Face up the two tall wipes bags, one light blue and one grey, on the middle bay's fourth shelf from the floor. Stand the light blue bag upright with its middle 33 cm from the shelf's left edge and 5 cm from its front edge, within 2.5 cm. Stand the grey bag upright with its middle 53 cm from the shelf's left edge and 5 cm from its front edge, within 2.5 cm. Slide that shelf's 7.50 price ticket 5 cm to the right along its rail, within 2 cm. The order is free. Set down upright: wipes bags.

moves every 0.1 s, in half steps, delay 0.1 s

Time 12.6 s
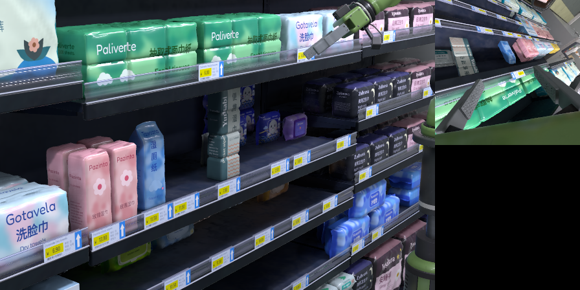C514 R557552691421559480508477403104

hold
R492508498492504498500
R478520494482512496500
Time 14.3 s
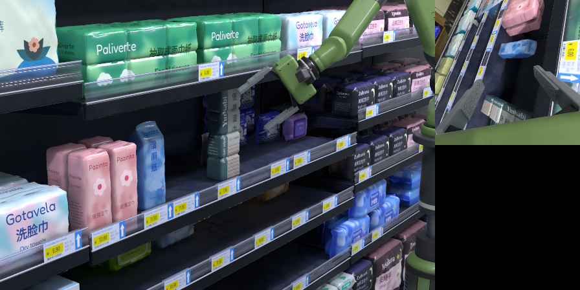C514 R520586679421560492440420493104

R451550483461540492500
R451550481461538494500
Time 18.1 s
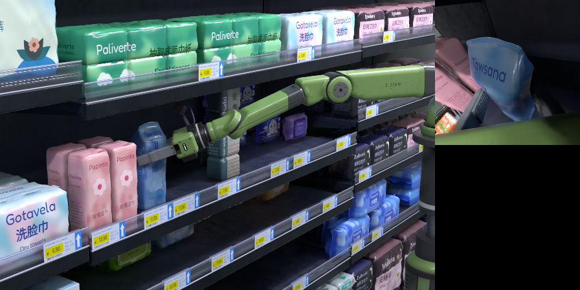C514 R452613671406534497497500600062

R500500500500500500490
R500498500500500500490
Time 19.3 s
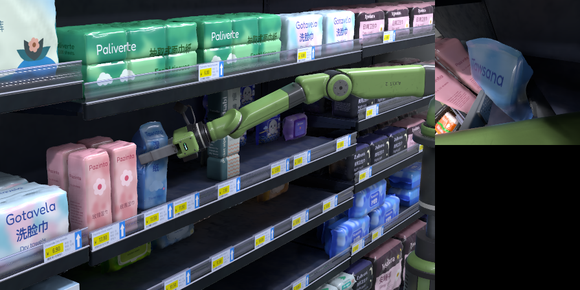C514 R453613671406534497497500600050

R537490498500496500500
R546494496500494500500
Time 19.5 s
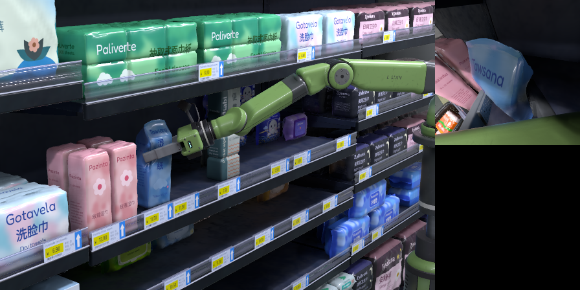C514 R456611671406535496496500600050

R554496493500494500504
R554498493500494500500
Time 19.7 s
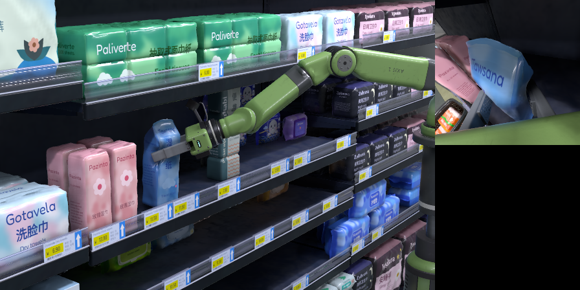C514 R460611670406535495494500600050

R545502495499494502500
R528506498499496502504
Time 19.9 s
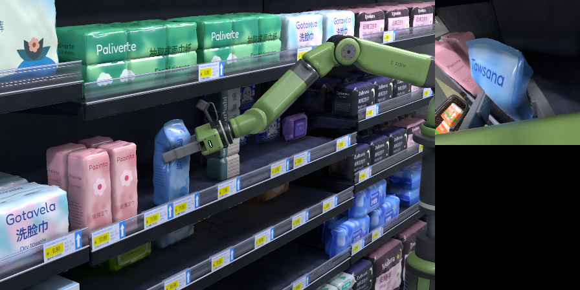C514 R467611669406534492491500600051

R513510500
R504512500500500500540
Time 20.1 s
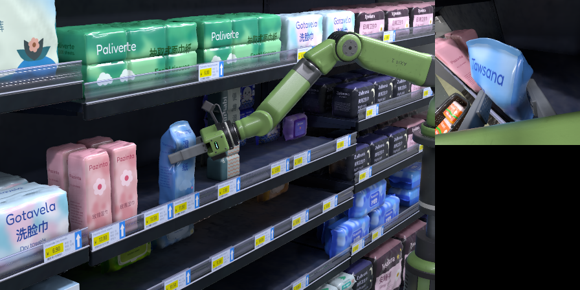C514 R469612669406534491490500600052

R502508501500500500540
R502504501500500500537
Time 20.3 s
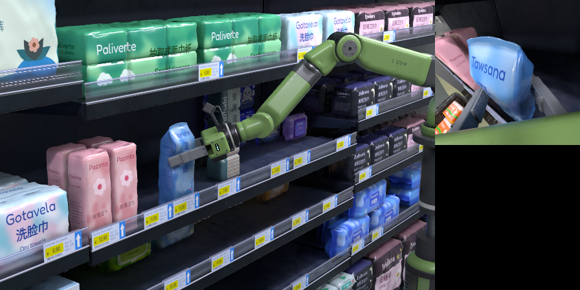C514 R470613669406534491490500599072

hold
R500502500
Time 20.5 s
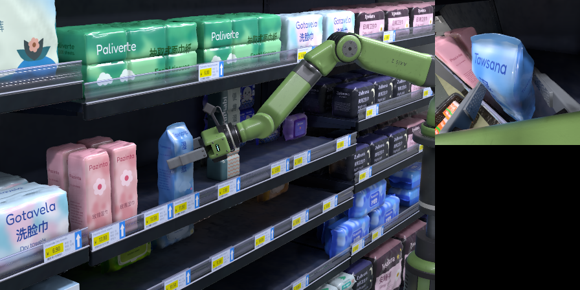C514 R470613669406534490490500599096

hold
hold
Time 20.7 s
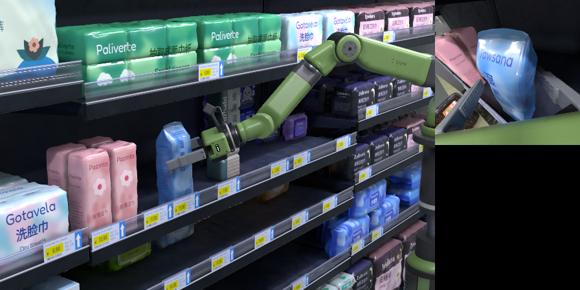C514 R470613669406534490490500599104

hold
hold
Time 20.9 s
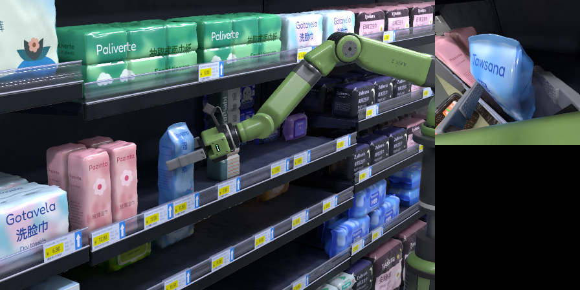C514 R470613669406534491490500599104

R515504501499504493500
R530510503499510484500
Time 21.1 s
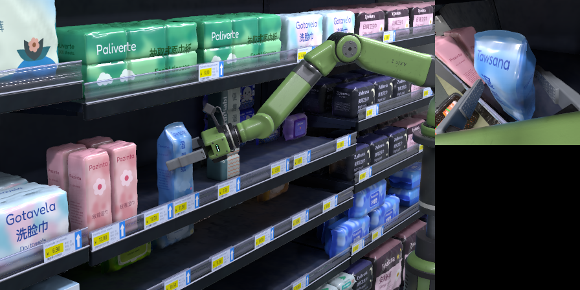C514 R470614669407534491490500600104

R539514506497516479500
R549518508497520474492
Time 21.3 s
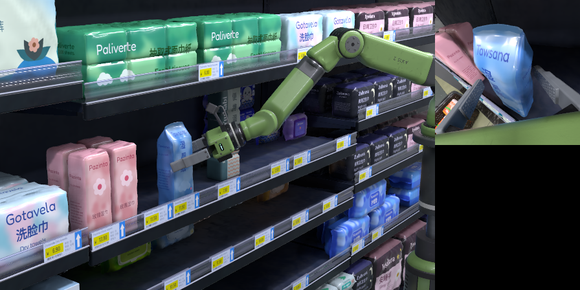C514 R474615670409541495495501600104

R556520512496520471500
R557520515496520471460
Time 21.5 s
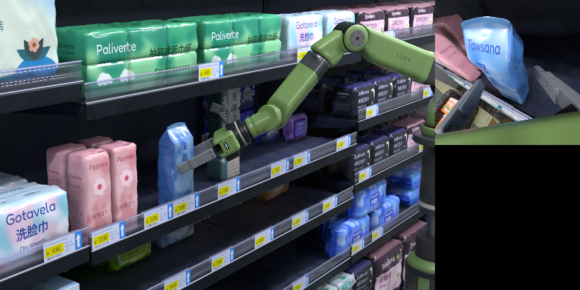C514 R480617671413550501503503600104

R557520519496522471460
R556522523494522471460
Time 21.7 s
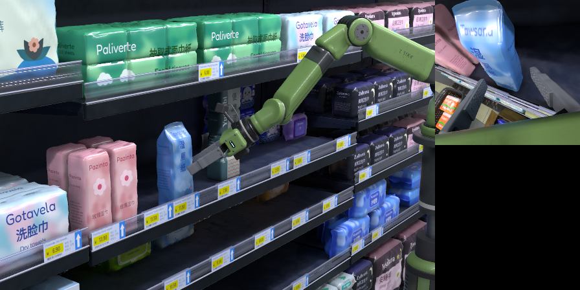C514 R486619673419559507511504599083

R553522528493522472460
R550524533495522473460
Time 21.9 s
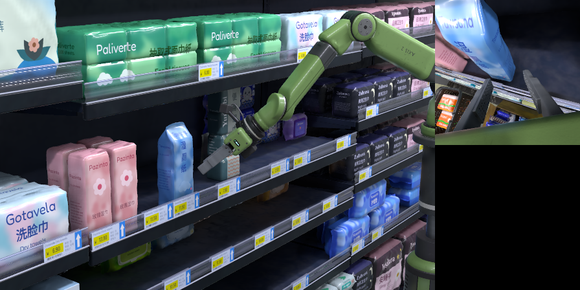C514 R492621675427567511519505598054

R549526537495522473460
R547530541494522471468
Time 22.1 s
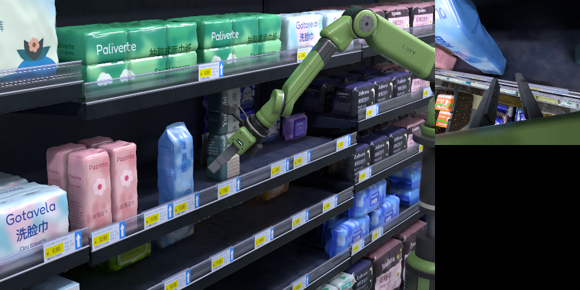C514 R497624679435574516528504596025

R540532542493522472500
R532532540494520475500
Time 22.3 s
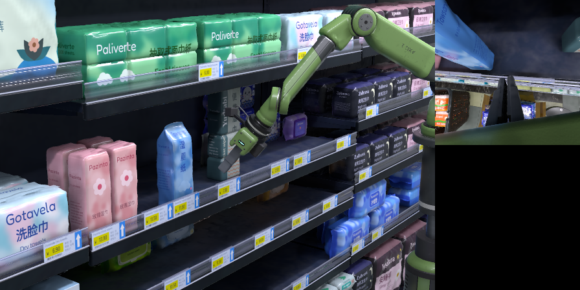C514 R502627683444581519536503593000

R522530533496516480500
R512522521497510488500
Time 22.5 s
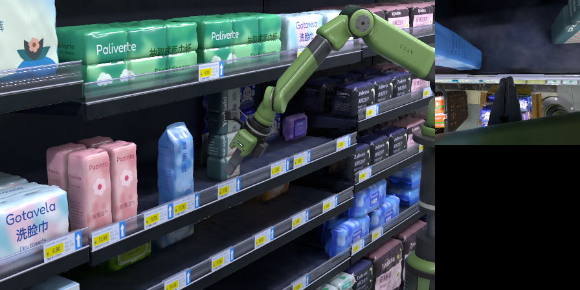C514 R505630688453586521543501590000

R506514514497504492500
hold
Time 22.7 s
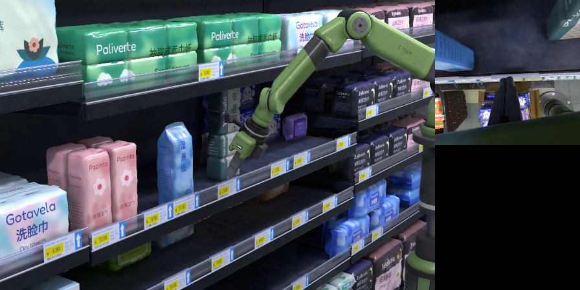C514 R506633690457588521545500589000

hold
R500500500500502500500
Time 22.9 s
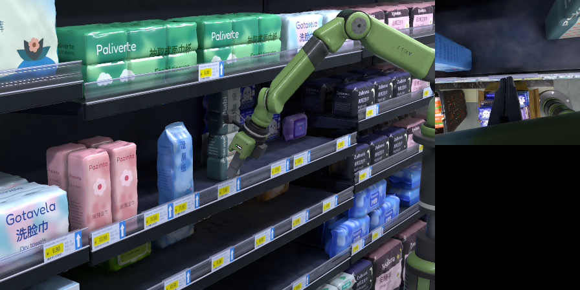C514 R507633690458588521545500589000

hold
hold
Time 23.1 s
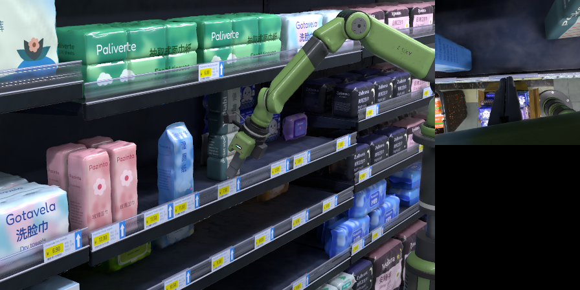C514 R507633690458588521546500589000

R496510503
R493518505
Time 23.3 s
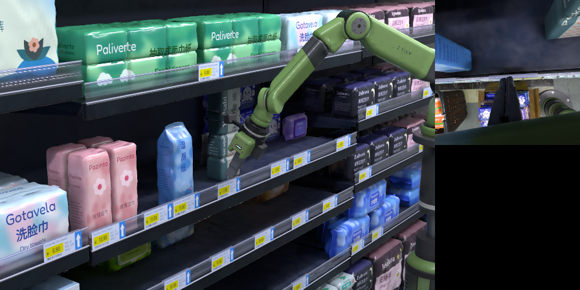C514 R506633690458588521546500589000

R492520507
R495514506
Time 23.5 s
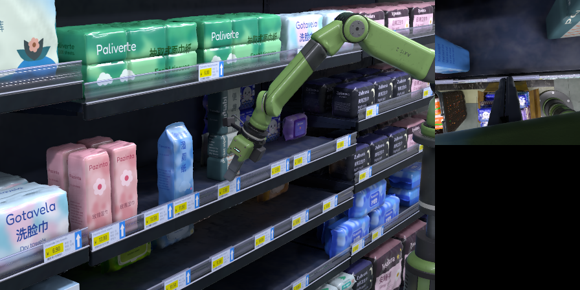C514 R506635691458588521546500589000

R502506510
R510504516
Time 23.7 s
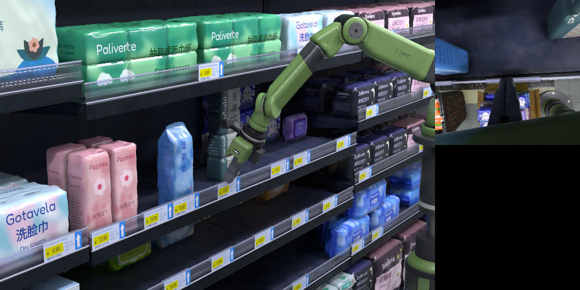C514 R505636691458588521546500589000

R517504528
R525504536
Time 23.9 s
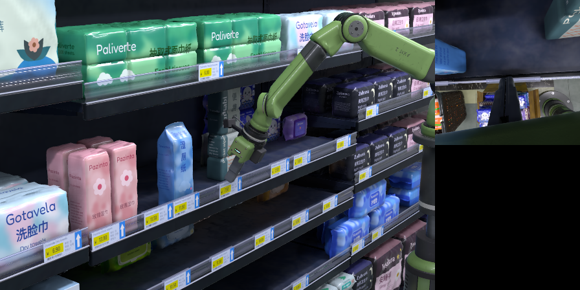C514 R507636693458588521546501589000

R527504540
R526504537
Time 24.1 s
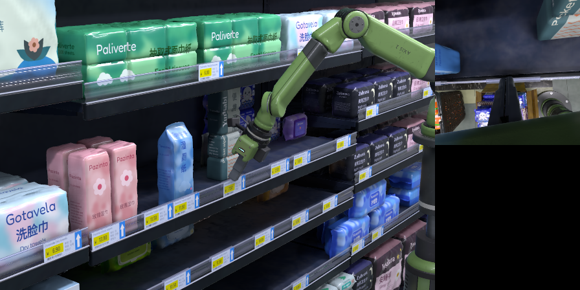C514 R510636697458588521546501589000

R518504527
R508504515
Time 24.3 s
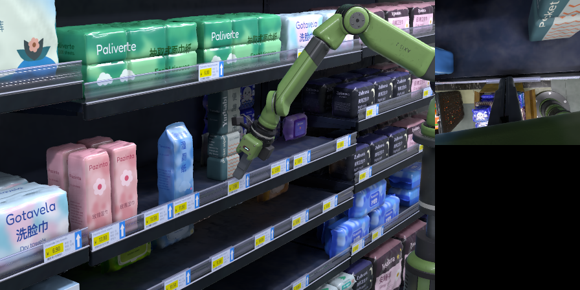C514 R512636700458588521546501589000

hold
hold
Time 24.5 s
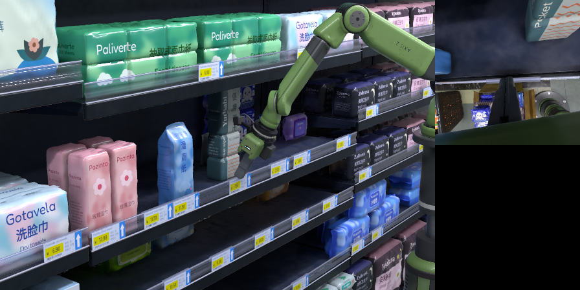C514 R513636701458588521546501589000

hold
R505482513505504504515
R512456526509508509540
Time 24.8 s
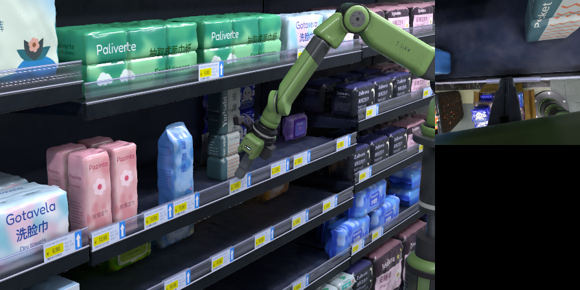C514 R513636701458588521546501589000

R517436544511510514540
R520432563513514520540
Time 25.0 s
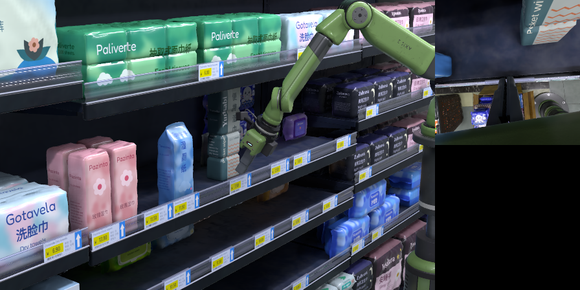C514 R513633703457587524548500588002

R520438574514516522540
R516446572514514522540
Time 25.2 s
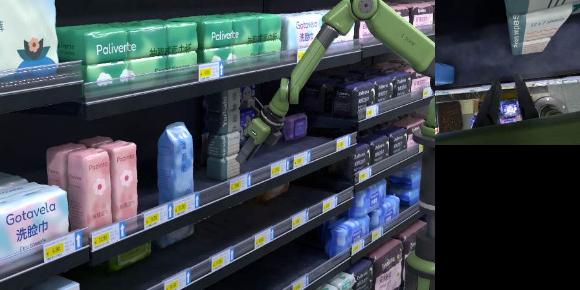C514 R516624711451582531553499585034

R512460557512510517540
R508474537507508512540
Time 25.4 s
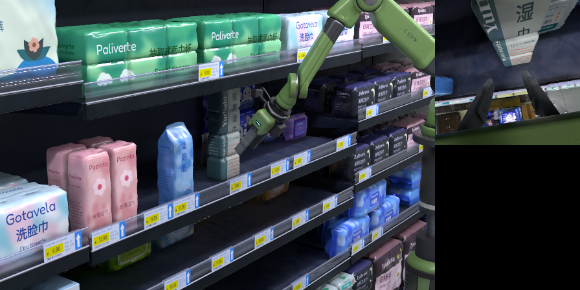C514 R518618719446575538557499582063

R505486522504504506527
R504496511501502503500
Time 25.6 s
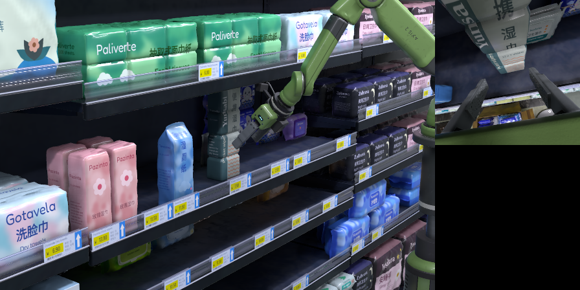C514 R519615723444572541559500581092

hold
hold
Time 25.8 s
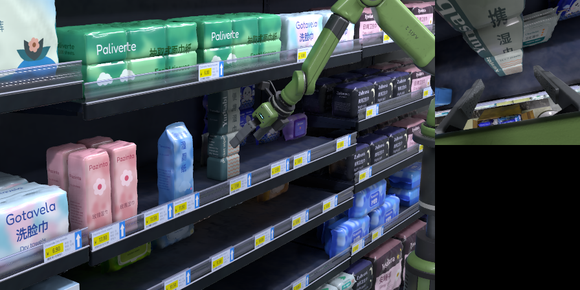C514 R519615724443571542560500580104

hold
R482498514507500508500
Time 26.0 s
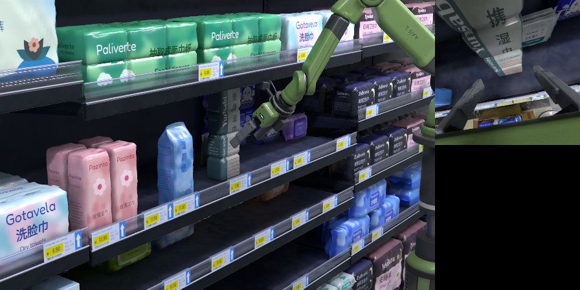C514 R519615724443571542560500580104

R464498529514500516500
R449498540518500522500
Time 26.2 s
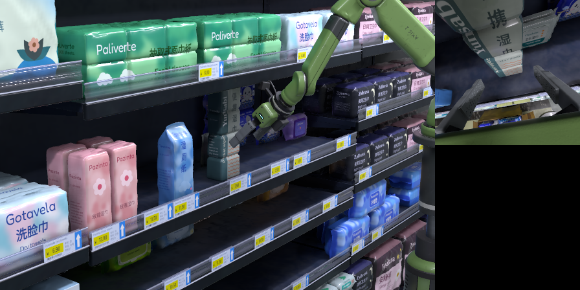C514 R518614725442569543560500580104

R442496545520498528500
R443494544522498528500
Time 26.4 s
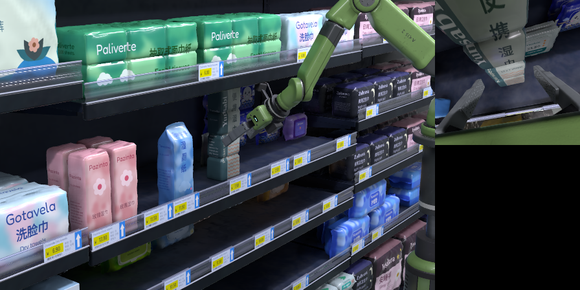C514 R513614730437561548560500580104

R451494536519498525500
R464496525513498520500
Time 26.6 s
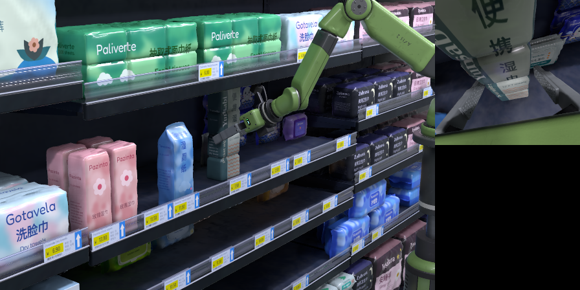C514 R506614735430550552559500580104

R476498517509498513463
R487498509505500507500
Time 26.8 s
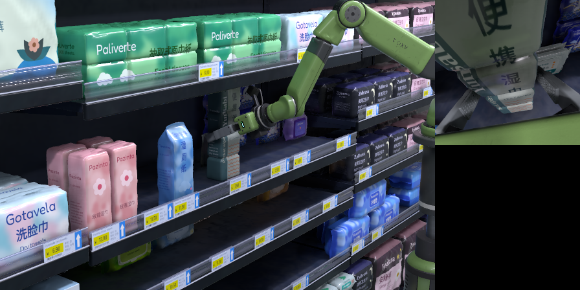C514 R502613737427542554559500581104

R495500506503500504500
hold
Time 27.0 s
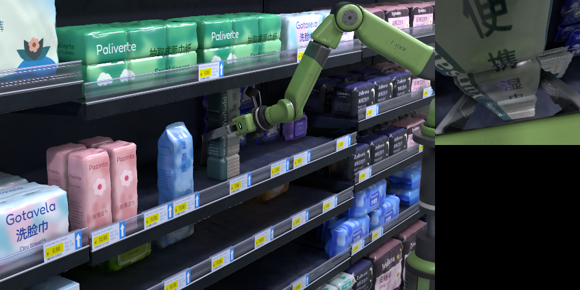C514 R500613739425538554559500581103

hold
hold
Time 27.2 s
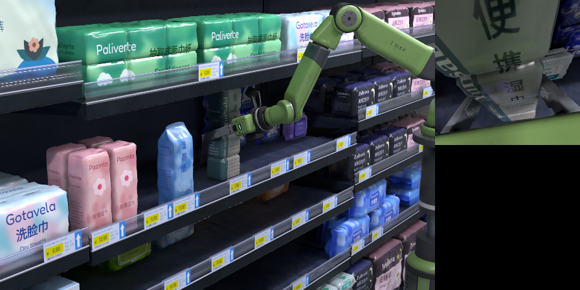C514 R500613739425537554559500581082

hold
hold
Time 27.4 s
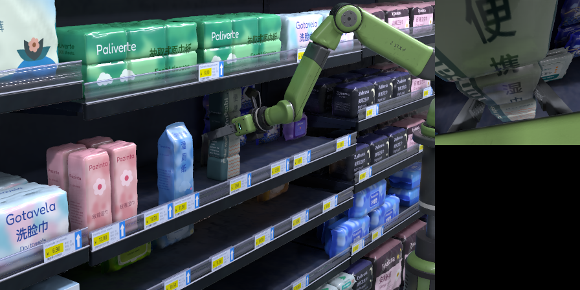C514 R500613739425537554559500581072

hold
R499498497500500500492
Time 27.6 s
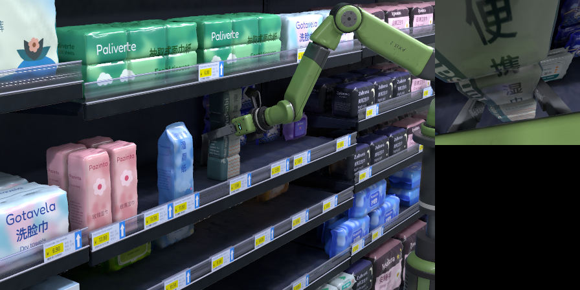C514 R500613739425537554559500581072

hold
hold
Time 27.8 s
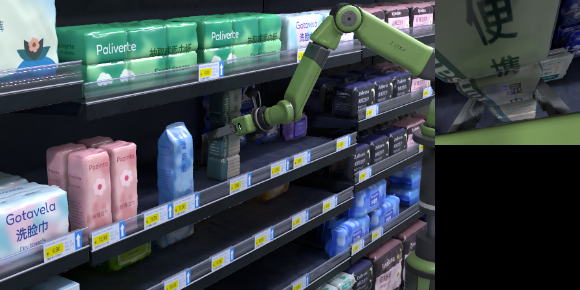C514 R500613739425537555559500581072

R502494496
R502488492
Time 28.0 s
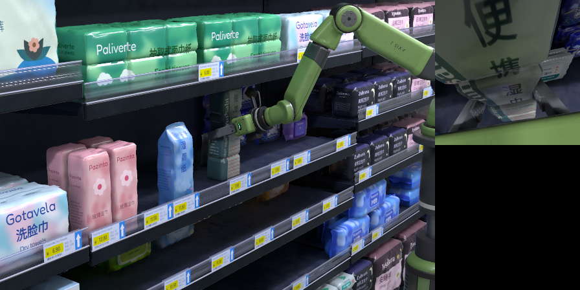C514 R500613739425537555559500581070

R500486478
R500490464
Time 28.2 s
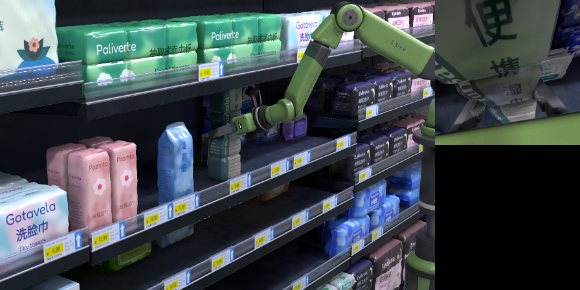C514 R500612737425538555559500581070

R503492453500502500506
R503494448
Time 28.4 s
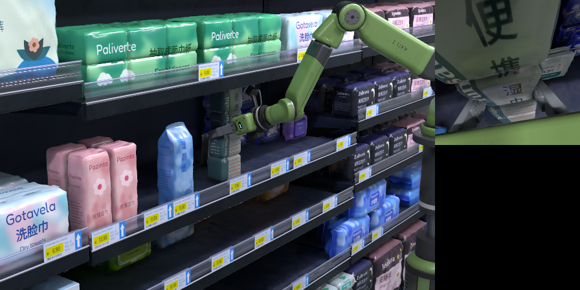C514 R500611733425538555559500581070

R502496445
R504500446
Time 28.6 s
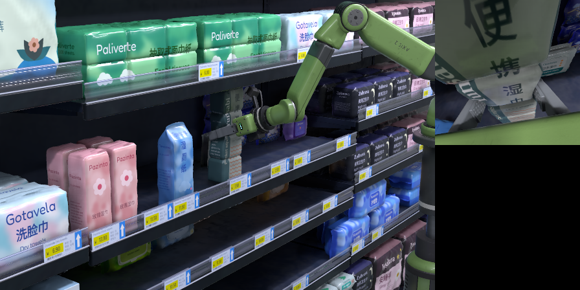C514 R501611727426538555559500580070

R505500444500502500500
R503498448
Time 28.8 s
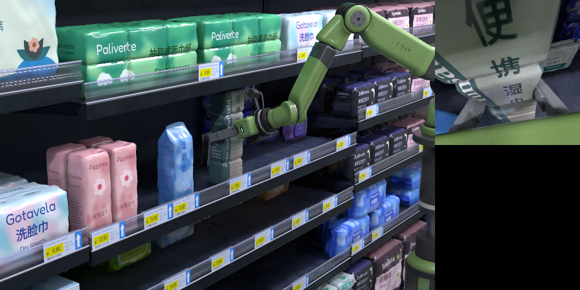C514 R501611721426538555560500580070

R501500461
R501504476
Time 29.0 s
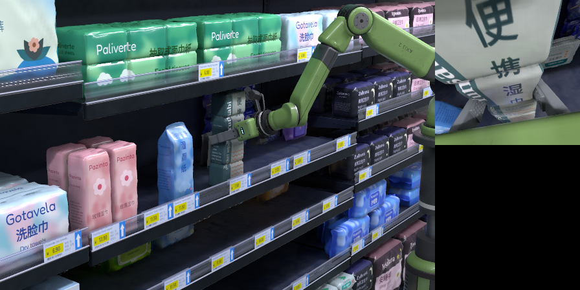C514 R501611717426538556560500580070

R500510487
R500514496499500502534
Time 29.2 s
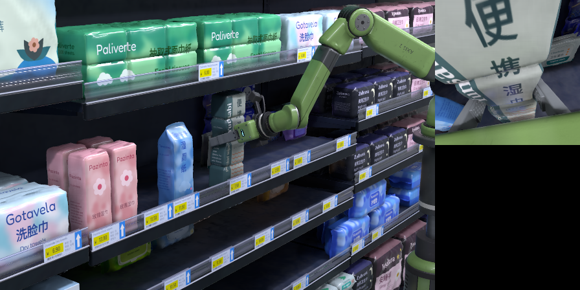C514 R502612714426538556560500580070

hold
R501504498500500500500
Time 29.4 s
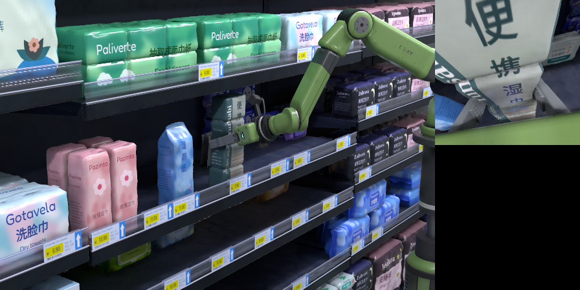C514 R501613713426537556560500580070

hold
hold
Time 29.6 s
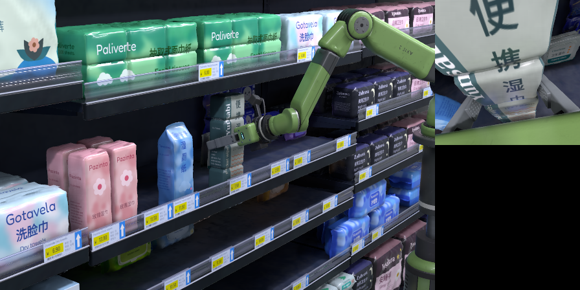C514 R501614713426537556560500580089

hold
hold
